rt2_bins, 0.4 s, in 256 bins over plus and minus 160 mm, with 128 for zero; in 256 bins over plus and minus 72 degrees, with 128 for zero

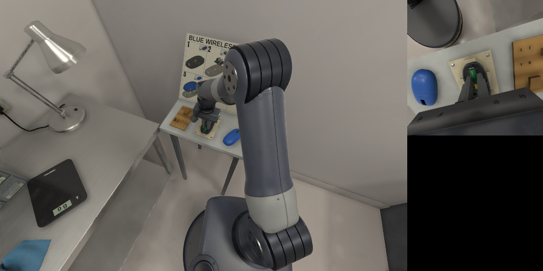R 484 239 879, 0 0 -100, 19 98 0, 12. Base. Camera 9 167 1533, 53 10 -84, 18 -98 0

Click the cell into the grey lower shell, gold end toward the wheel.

0 127 128 117 128 128 128 255 128 128 128
